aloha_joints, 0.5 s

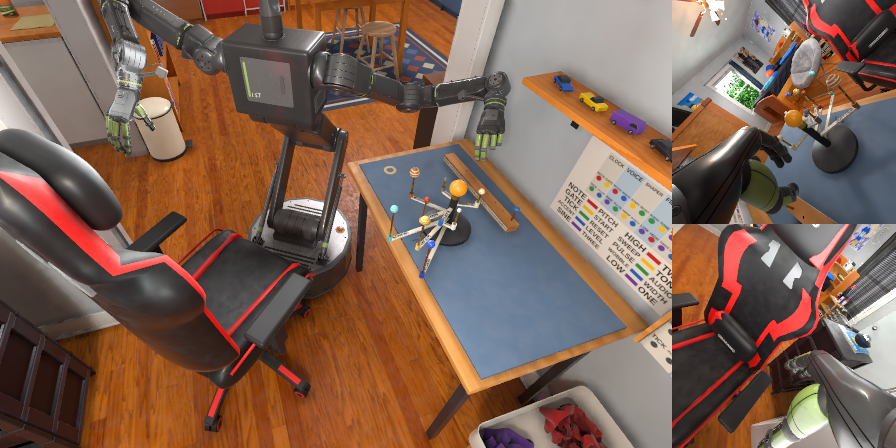R joints -1 120 8 136 83 -50 61, 379 -289 989, 0 0 -100, 100 0 0, 96, tips 15 -12 123, 21 106 124, 4 106 125, -13 107 122, -28 104 102. L joints -52 35 102 80 104 -92 -77, 44 685 902, 34 16 -93, -93 16 -32, 28, tips 15 -25 124, 23 -68 126, 6 -68 125, -9 -40 66, -22 -39 60. Torso joints 340. Base. Camera 1065 530 1604, -64 -21 -74, -30 95 -1
[-0.900, 0.604, 1.779, 1.394, 1.811, -1.614, -1.336, 0.30, 0.015, -0.025, 0.124, 0.023, -0.068, 0.126, 0.006, -0.068, 0.125, -0.009, -0.040, 0.066, -0.022, -0.039, 0.060, -0.017, 2.099, 0.145, 2.377, 1.449, -0.874, 1.071, 1.00, 0.015, -0.012, 0.123, 0.021, 0.106, 0.124, 0.004, 0.106, 0.125, -0.013, 0.107, 0.122, -0.028, 0.104, 0.102, 0.340, 0.000, 0.000, 0.000]

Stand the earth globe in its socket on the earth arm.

[-0.792, 0.763, 1.683, 1.065, 1.688, -1.376, -1.239, 0.30, 0.015, -0.025, 0.124, 0.023, -0.068, 0.126, 0.006, -0.069, 0.125, -0.009, -0.040, 0.066, -0.022, -0.039, 0.060, -0.017, 2.100, 0.146, 2.377, 1.449, -0.874, 1.071, 1.00, 0.015, -0.012, 0.123, 0.021, 0.106, 0.124, 0.004, 0.106, 0.125, -0.013, 0.107, 0.122, -0.028, 0.104, 0.102, 0.340, 0.000, 0.000, 0.001]
